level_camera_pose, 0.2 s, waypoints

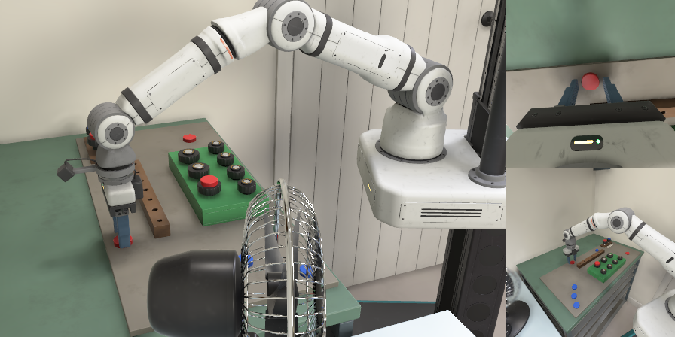R -248 624 963, -1 100 0, -36 0 93, 47. Camera 658, 0 45 89, 100 -1 0
R438656491499600500464500593047

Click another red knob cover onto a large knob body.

R438658491500600500464500593022
